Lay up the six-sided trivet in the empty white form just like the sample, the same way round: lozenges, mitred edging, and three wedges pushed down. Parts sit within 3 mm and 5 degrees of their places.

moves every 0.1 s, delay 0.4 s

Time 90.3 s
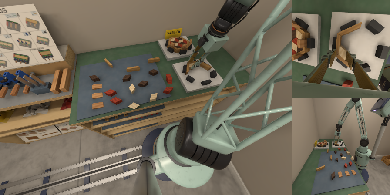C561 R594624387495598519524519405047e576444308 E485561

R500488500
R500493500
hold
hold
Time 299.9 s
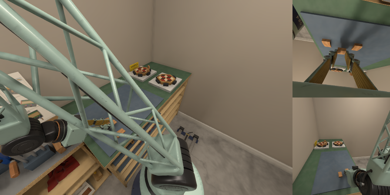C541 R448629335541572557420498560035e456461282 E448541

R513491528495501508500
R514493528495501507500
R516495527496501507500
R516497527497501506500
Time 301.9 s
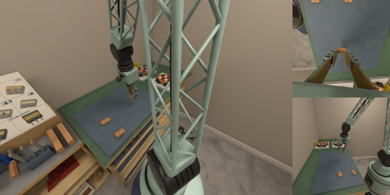C541 R485619394503598518432489573035e515446309 E448541

R538501537498504502500
R539501537498504502500
R539501536498504502500
R539502536498504502500
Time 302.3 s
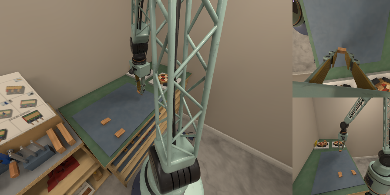C541 R500619410496599512437489576035e521449321 E448541

R539502536498504503500
R539502536498503503500
R540501536498503504500
R539501536497504504500
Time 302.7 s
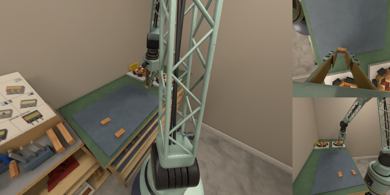C541 R517619426491599507442489580035e529453335 E448541

R540501536497504505500
R539502536497504506500
R539501536497504506500
R539502536497503507500
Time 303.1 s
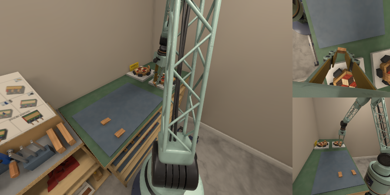C541 R537619444483598501447490584035e539460350 E448541

R539502536496503508500
R538502536495504509500
R537502536494504510500
R536502535494503510500
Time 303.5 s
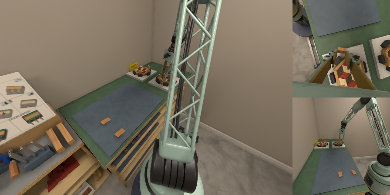C541 R554619460473596495452491587035e552471366 E448541

R534502534494503511500
R529503531494503510500
R527503529494502510500
R523503527495502510500
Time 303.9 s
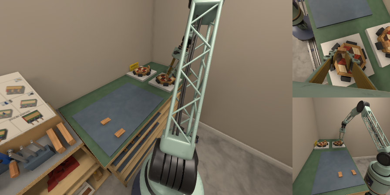C541 R569619474461591488457493590035e568489383 E448541

R521505523495502510500
R517505521495502509500
R516505519495502508500
R511506514495501507500
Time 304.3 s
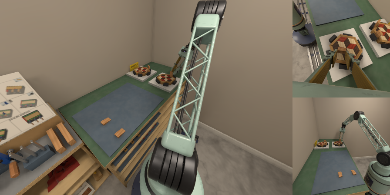C541 R582619487449584481460497592035e582513399 E448541

R506507509496501506500
R501505504
hold
hold
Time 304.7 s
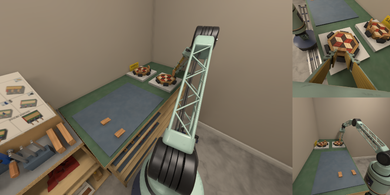C541 R589620495441577476462500593035e592536409 E448541

hold
hold
hold
R500503502
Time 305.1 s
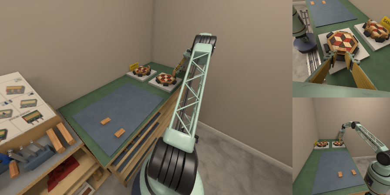C541 R590622496438574475463500593035e594541411 E448541

R500507503500499500500
R500511502
R500512501500500501500
R501512500
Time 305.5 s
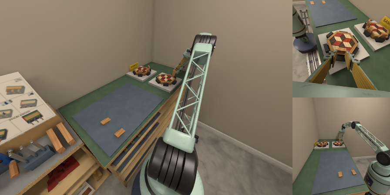C541 R590622496438575475463500593035e594541411 E448541

R499515500
R497516500
R496516499
hold
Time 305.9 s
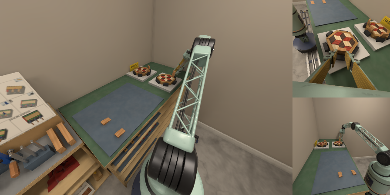C541 R590624497437573475462499593035e595546412 E448541

hold
hold
R498505500
R501499500
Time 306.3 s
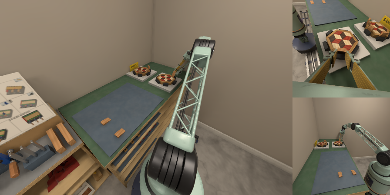C541 R591626497436573475463499593035e595547412 E448541

R502494501
R502489501
R502491500
hold
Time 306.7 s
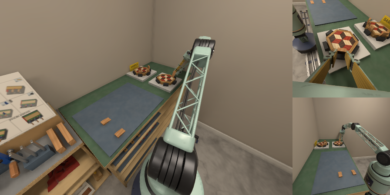C541 R591626497437573475462500593035e595546412 E448541

R500501500
hold
hold
hold
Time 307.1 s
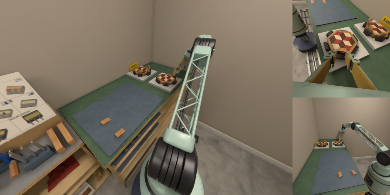C541 R592623497438574475462500593035e595545412 E448541

R499500500501500498500
R499499500502500496500
R497498499503500492500
R497498499504500488500
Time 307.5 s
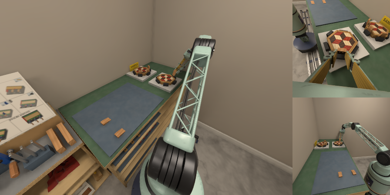C541 R592623497438574475462500593035e595546412 E448541

R496498499505499486500
R497497499506499486500
R497497500505500489500
R499497499503500492500
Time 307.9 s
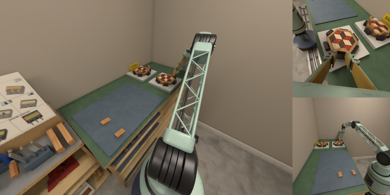C541 R590623497446581478462500593035e591535409 E448541

hold
hold
hold
hold
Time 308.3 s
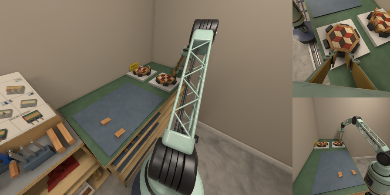C541 R589622496457589483462500592035e583521404 E448541

hold
R500504501
R499508501
R499510500
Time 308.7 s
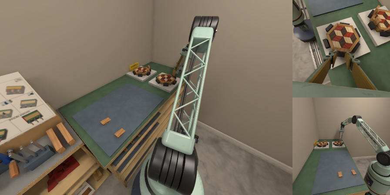C541 R589622496458589483462500592035e583520404 E448541

R500510500
R501509500
R500509500
R499507500
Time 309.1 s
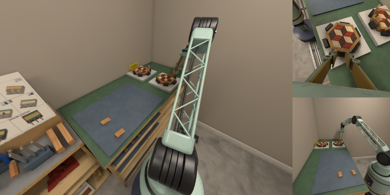C541 R589625496458589482462500592035e583521404 E448541

R499505500
R499503499500500499500
R500502500
R500501500
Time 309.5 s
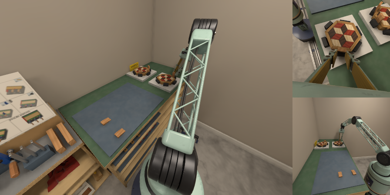C541 R589628496458589482462500592035e583523405 E448541

hold
hold
hold
R500500500500500500514
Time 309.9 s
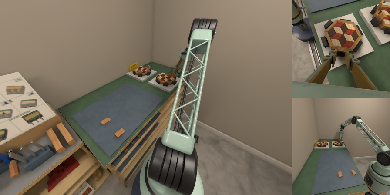C541 R589630496458589482462500592035e583523405 E448541

hold
hold
hold
hold
hold
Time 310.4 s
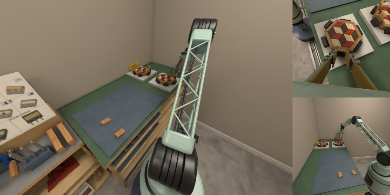C541 R589630496458589482462500592040e583522405 E448541

R499495500
R497487499
R494479498
R489476496
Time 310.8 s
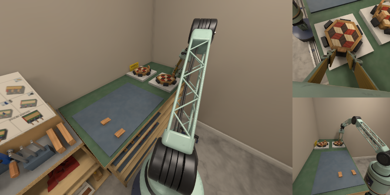C541 R589629496458589482462500592049e583522405 E448541

R488480495
R490488496
R494496497
hold
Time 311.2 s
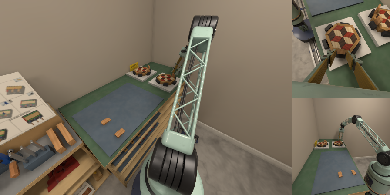C541 R586622495458589483462500592049e580517403 E448541

hold
hold
R500500500499500500464
hold
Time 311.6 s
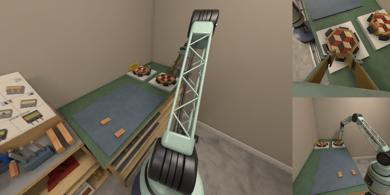C541 R583618494459589483462500592049e578514401 E448541

hold
hold
hold
hold
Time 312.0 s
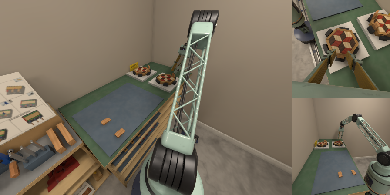C541 R583618494459589482462501592037e578515401 E448541

R500502500
R500505500
R500507500
R500506500
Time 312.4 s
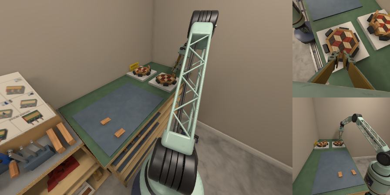C541 R583618494458589482462501592013e578515402 E448541

R500504500
R500503500
hold
hold
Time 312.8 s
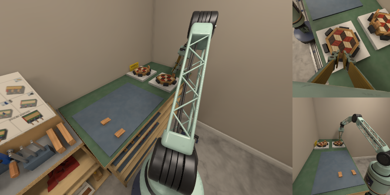C541 R583621494458589482462501592013e579515402 E448541

hold
R505498502501500499536
R510495503502500498500
R513494504502500497500
R511494504502501497500
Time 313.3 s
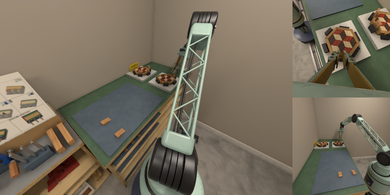C541 R583621494458589482462501592013e579516402 E448541

R506497502
R502499500500500499500
hold
R500500500
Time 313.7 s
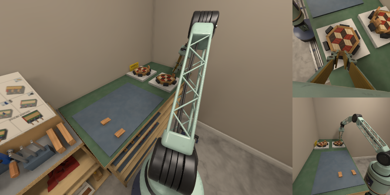C541 R587620495461591484462500592032e580515401 E448541

hold
hold
hold
R500504500
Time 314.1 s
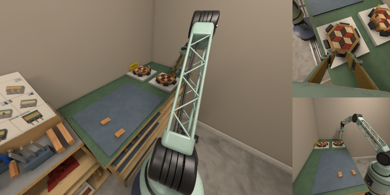C541 R588619496462591484462500593049e580515401 E448541

R500509500
R500515500
R500517500
R500516500
R500513500
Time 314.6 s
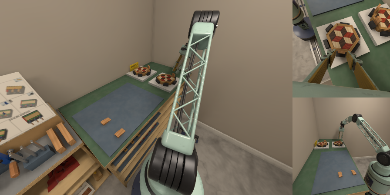C541 R588621496462591484462500593049e580515402 E448541

R500509500
R500505500
R500502500
hold
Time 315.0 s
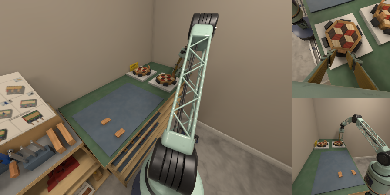C541 R588628496462591484462500593049e580518403 E448541

hold
R500499500501500500478
R500500500
hold
